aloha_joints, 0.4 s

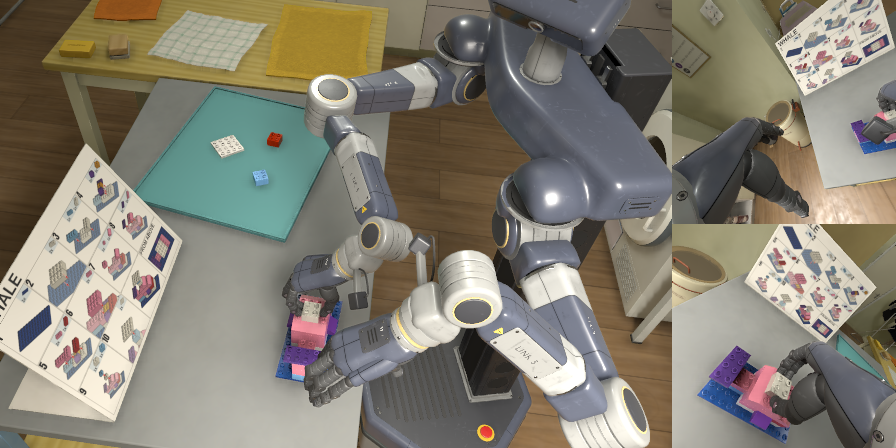R joints -24 91 -99 73 59 -97 114, 424 172 102, 1 1 -100, 96 -29 0, 30, tips 15 23 124, 23 68 125, 7 68 125, -10 43 56, -22 41 51. L joints 89 81 -48 108 84 -97 13, 391 405 281, 0 0 -100, -100 0 0, 96, tips 15 12 123, 21 -106 124, 4 -106 125, -13 -107 122, -28 -104 102. Torso joints 544. Base. Camera 508 794 1034, -13 -66 -74, -99 13 5
[1.551, 1.422, -0.831, 1.886, 1.474, -1.695, 0.230, 1.00, 0.015, 0.012, 0.123, 0.021, -0.106, 0.124, 0.004, -0.106, 0.125, -0.013, -0.107, 0.122, -0.028, -0.104, 0.102, -0.420, 1.589, -1.725, 1.273, 1.035, -1.687, 1.989, 0.31, 0.015, 0.023, 0.124, 0.023, 0.068, 0.125, 0.007, 0.068, 0.125, -0.010, 0.043, 0.056, -0.022, 0.041, 0.051, 0.544, 0.000, 0.000, 0.000]

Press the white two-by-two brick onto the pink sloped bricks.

[1.551, 1.422, -0.831, 1.888, 1.474, -1.695, 0.232, 1.00, 0.015, 0.012, 0.123, 0.021, -0.106, 0.124, 0.004, -0.106, 0.125, -0.013, -0.107, 0.122, -0.028, -0.104, 0.102, -0.389, 1.636, -1.673, 1.304, 1.068, -1.759, 1.981, 0.44, 0.015, 0.017, 0.124, 0.023, 0.075, 0.125, 0.007, 0.075, 0.125, -0.010, 0.042, 0.060, -0.022, 0.039, 0.056, 0.544, 0.000, 0.000, 0.000]
